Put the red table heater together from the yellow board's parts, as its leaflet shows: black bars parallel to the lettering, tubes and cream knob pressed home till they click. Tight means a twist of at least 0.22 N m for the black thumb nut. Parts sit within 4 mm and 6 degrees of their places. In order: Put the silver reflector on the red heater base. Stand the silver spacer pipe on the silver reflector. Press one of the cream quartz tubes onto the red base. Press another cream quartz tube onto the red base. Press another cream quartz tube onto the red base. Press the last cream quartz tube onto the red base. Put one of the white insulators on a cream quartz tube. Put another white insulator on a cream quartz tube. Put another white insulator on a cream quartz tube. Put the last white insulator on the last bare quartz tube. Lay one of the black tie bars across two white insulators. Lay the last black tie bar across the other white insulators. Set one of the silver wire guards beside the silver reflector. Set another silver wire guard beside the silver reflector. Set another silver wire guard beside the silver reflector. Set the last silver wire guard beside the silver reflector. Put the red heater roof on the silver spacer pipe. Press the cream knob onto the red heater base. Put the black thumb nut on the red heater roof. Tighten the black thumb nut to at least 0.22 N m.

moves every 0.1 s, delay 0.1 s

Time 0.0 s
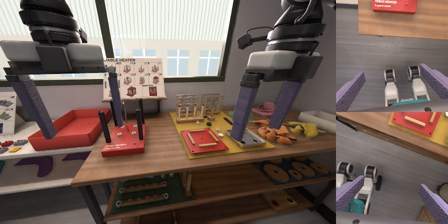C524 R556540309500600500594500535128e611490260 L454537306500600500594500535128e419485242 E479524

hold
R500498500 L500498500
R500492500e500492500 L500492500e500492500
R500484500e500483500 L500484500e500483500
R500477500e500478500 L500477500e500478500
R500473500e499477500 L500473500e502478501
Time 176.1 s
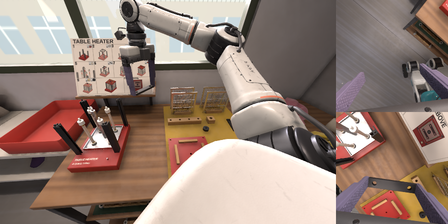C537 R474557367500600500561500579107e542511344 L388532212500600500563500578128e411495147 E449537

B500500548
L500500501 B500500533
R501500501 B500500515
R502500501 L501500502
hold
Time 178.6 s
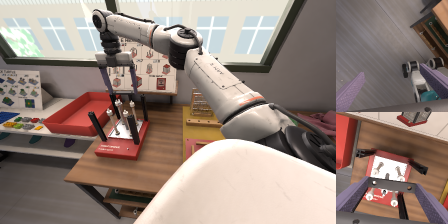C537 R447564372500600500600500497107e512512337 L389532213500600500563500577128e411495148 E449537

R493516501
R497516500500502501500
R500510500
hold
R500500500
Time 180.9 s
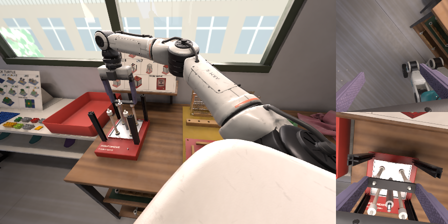C537 R445577373500600500599500488118e512518339 L389532213500600500563500577128e411495148 E449537

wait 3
R500498500
R500494500
R502481498e499488496
R505468494
R512463487
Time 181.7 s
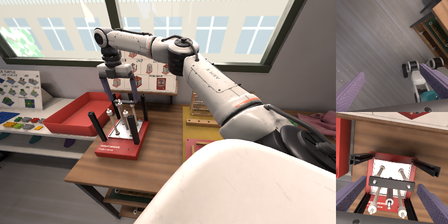C537 R445573372500600500599500488119e511516338 L389532213500600500563500577128e411495147 E449537

R518467483
R516476485
R510484490
R505493495
hold
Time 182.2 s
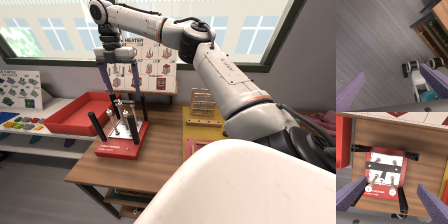C537 R452558365500600501599500488119e520508339 L389532213500600500563500577128e411495148 E449537

hold
hold
R499499500
R500495500e499493499 L500495500e500495500
R500488500e500486499 L500488500e500487500
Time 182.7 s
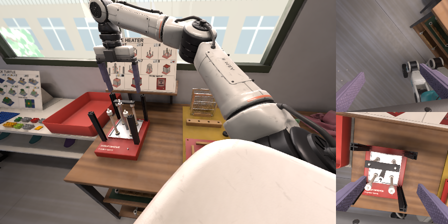C537 R452557365500600500599500488119e520508339 L389532213500600500563500577128e411495148 E449537

R500480500e499480499 L500480500e500481500
R500475500e498478499 L500475500e500478501
R500475500e499478499 L500475500e500477501
R500477500e499478499 L500477500e500478501
R500480500e500480500 L500480500e500480500
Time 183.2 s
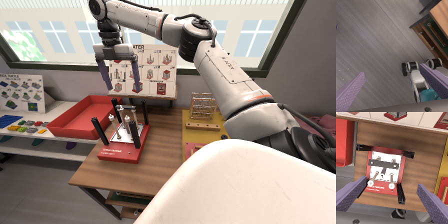C537 R452555365500600500599500488119e520507338 L388530213500600500563500578128e411494148 E449537

R500481500e500480500 L500481500e500480500
R500484500e501481501 L500484500e499482498
R500490500e501486502 L500491500e499487497
L500498500
L500500500
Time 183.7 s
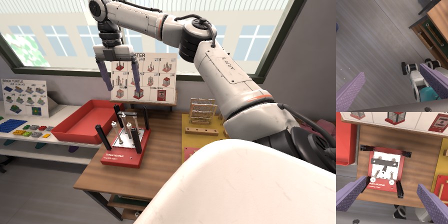C537 R452557365500600500599500488119e520508339 L388532213500600500563500577128e411495148 E449537

hold
hold
hold
B500500504
B500500514
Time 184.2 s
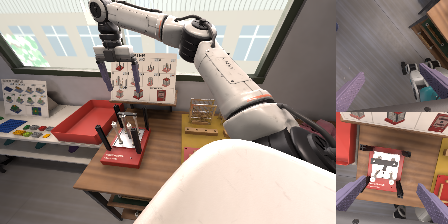C537 R452557365500600500599500488119e520508339 L389532213500600500563500577128e411495148 E449537

B500500528
R499500499 B500500542
R498500498 L499500498 B500500553
B500500562
L500500499 B500500569
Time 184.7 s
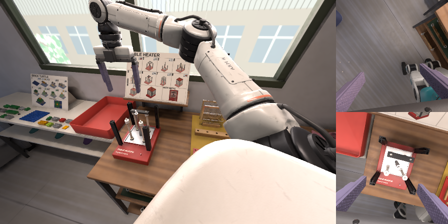C537 R452557365500600500599500488119e520508338 L388532212500600500563500578128e411495147 E449537

B500500573
R499499500 B500500573
R499500500500499500500 B500500570
R500500500 B500500565
B500500558
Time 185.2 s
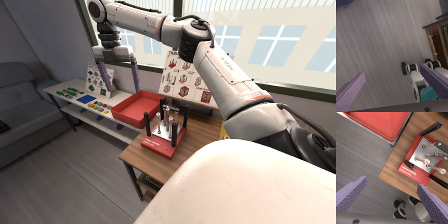C537 R452557365501600500599499489119e516508338 L388532212500600500563500578128e412495145 E449537

B500500548
R501500501 B500500535
B500500521
R502500501 B502500508
R502500501500501500500 L501499502 B511500501
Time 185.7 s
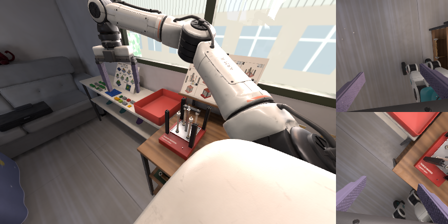C537 R452557365501600500599499489119e519508338 L389532212500600500563500577128e411495147 E449537

L500500502 B524500499
B533500500
B530500501
B516500500
B503500496
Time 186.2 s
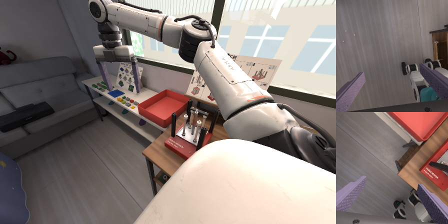C537 R452558365501600500599499488119e521508338 L389532213500600500563500578128e412495147 E449537

B498500487
B499500476
L498501503 B500500465
R500501502 B500500456
B500500447
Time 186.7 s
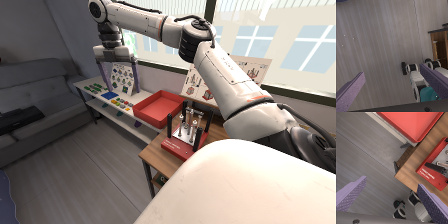C537 R452557365501600500599499488119e520508338 L389532213500600500563500578128e411495148 E449537

R502499500 L501499500 B500500439
L500500501 B500500432
B500500427
R501500500 B500500424
B500500422
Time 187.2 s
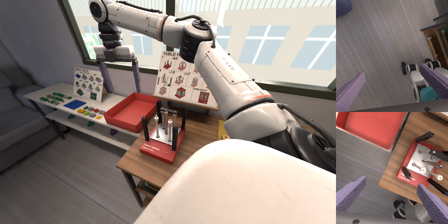C537 R453557365501600500599499488119e520508339 L388532213500600500563500577128e411494148 E449537

B500500422
L500500501 B500500423
B500500425
B500500429
L500500499 B500500435
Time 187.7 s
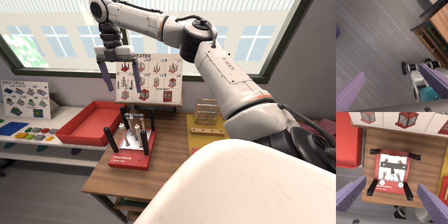C537 R453557365501600500599499488119e520508339 L389532213500600500563500577128e411494148 E449537

B500500443
B500500451
R499500499 L500500499 B500500460
B500500469
B500500480
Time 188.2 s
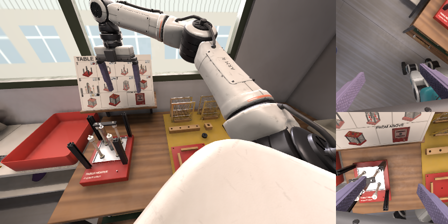C537 R453557365500600500599500488119e520508339 L389532213500600500563500577128e411494148 E449537

R499500500 L500500499 B500500491
R498500499
R499500499 L499500499
hold
hold
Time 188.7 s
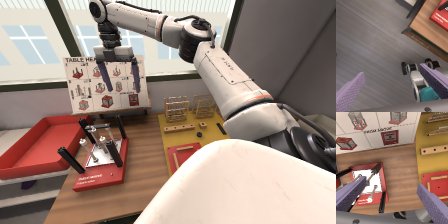C537 R452557365501600500599499488119e520508339 L389532213500600500563500577128e411495148 E449537

R509504502500500500497
R519510503501499500500
R532517506
R543521508501498500500
R548524510501498500490
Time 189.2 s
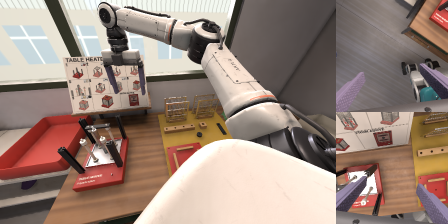C537 R460561366501600502599499489116e529510342 L388532213500600500563500577128e411495148 E449537

R548525509502498500485
R548525509502498500500e550515502
R548524509501498499494
R549524509501498499500
R549525509501497499495
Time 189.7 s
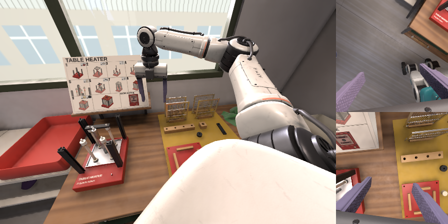C537 R486575371500600506600500493095e557519345 L388532213500600500563500577128e411495148 E449537

R548525509502498500500
R548525509502498500494
R548525509502498499500
R548525509501498499495
R548525509501498499500
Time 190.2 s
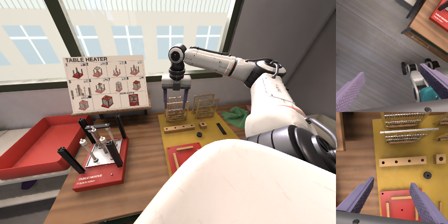C537 R513588376499600509600501498084e580533339 L388532213500600500563500577128e411495148 E449537

R549525510502498499494
R548524510502498500500
R548524509502498500495e526525474
R548525509502498499500e523526473
R548525509502498499494e520520474
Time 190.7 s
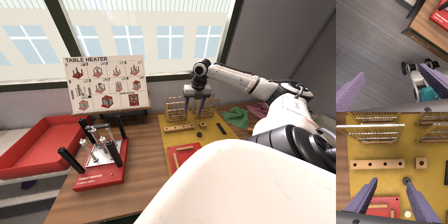C537 R539602381499599512600501502068e597547326 L388532213500600500563500577128e411495148 E449537

R548525510502498500500e518516474
R548525509503498500494e516516474
R548524509503498500500e513512477
R549524510502498499495e510510480
R548524510502498499500
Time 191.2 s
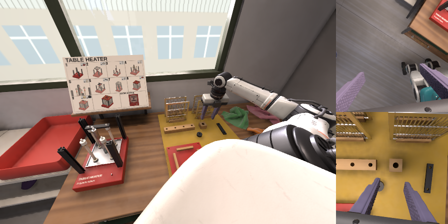C537 R566616386498599516600501506056e607556312 L388532213500600500563500578128e411495148 E449537

R547525509503498499495
R546524509
R543522508502499500500e502508492
R532516506502499500500
R520510504
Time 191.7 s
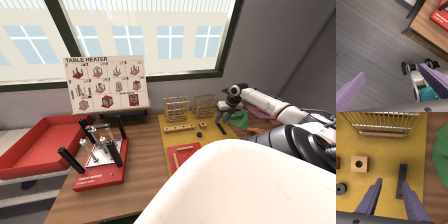C537 R591629391498598519600500510046e609560305 L388532213500600500563500578128e411495148 E449537

R509504502
R503501501
hold
hold
R499508501501499500493
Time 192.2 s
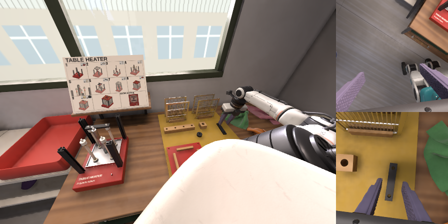C537 R597632392498598520599500510046e610561304 L388532213500600500563500577128e411495148 E449537

R499517501501499500490
R500522500500500500500
R500522501
R500519501
R500514500
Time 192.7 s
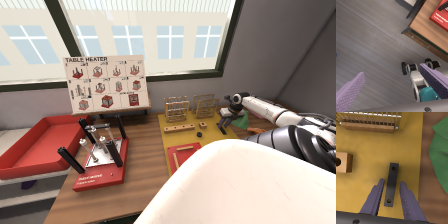C537 R597641392498598521599500511036e609562305 L388532213500600500563500577128e411495148 E449537

R500507500
hold
hold
R500500499500500500464
R500500499
hold
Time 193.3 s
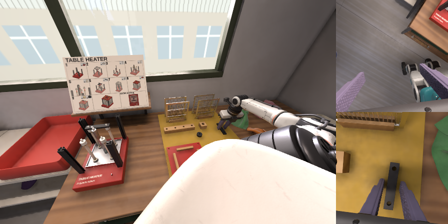C537 R597644392498598521599500511032e608563305 L388532213500600500563500577128e411495148 E449537

hold
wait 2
R494485498500498500500e502499497
R485472495500496500500e504497494
R471473490500493500500e504496495
R458480485500489500500e503497496
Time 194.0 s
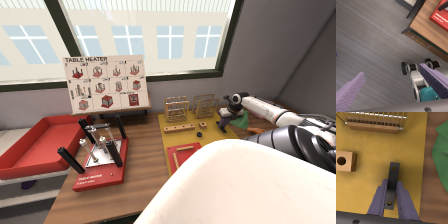C537 R593638391497598521599500514021e609562304 L388532213500600500563500577128e411495148 E449537

R452483483499487500500e501497500
R451484482499487500500
R451484482500487501500
R451484483500487501500e497496508
R451484483499487500500e495495513
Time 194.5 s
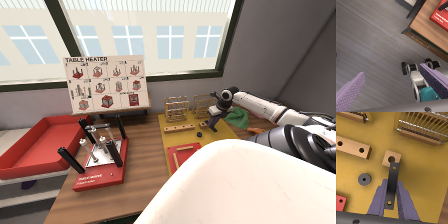C537 R569628382493598520593499536021e610560303 L388532213500600500563500577128e411495148 E449537

R451484483499487500500e493493517
R451484482499487501500e492492518
R451483482499487501500e490492520
R451483482500487501500e488490522
R451483482500487500500e486486525
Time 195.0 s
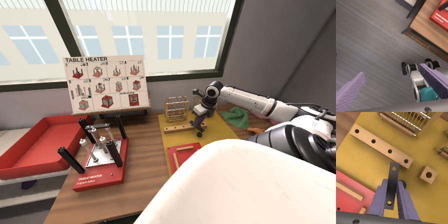C537 R542619373489598517582499557021e606556312 L388532213500600500563500577128e411495148 E449537

R452484483500487500500e481485528
R451484483499487501500
R451483483499487501500
R452484482500487500500
R452484482500487501500
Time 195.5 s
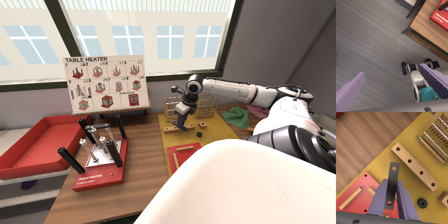C537 R515610364485598514566499575021e595546328 L388532213500600500563500577128e411495148 E449537

R451483482500487501500
R451483482499488501500
R452483483499488501500e460471519
R452483483500487501500
R452483483501487501500
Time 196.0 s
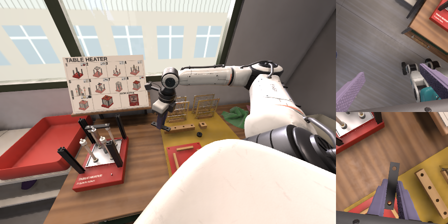C537 R489601354482598509546500589021e575531341 L388532213500600500563500577128e411495148 E449537

R452484481500487500500
R452483482499487500500
R452483482500487501500e454480502
R452484482500487501500e455482499
R452483483500487501500e455487497
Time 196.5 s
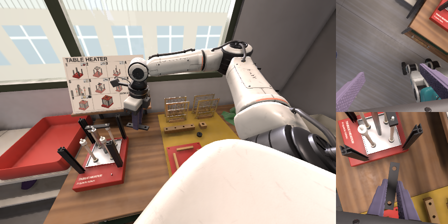C537 R462592344481598505523500597021e550518346 L388532213500600500563500577128e411494148 E449537

R452484483500487501500e454490494
R452484482500488501500e455491491
R452484482500488501500e454494489
R451489482500487501500e453499487
R453496483500487501500e455502485
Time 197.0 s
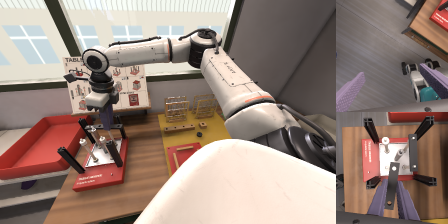C537 R436583334480598499499500600021e524513342 L388532213500600500563500577128e411495148 E449537

R463507487501490501500
R475515491501494501500
R488519496500497501500
R496517500
R500510501
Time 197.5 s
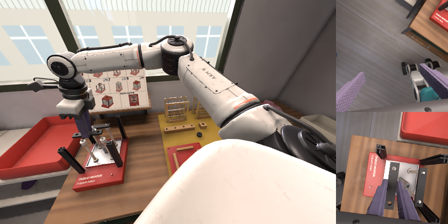C537 R418587328480598496482500598021e507516336 L388532213500600500563500577128e411495148 E449537

R501503500
hold
hold
R500502501
R501505502
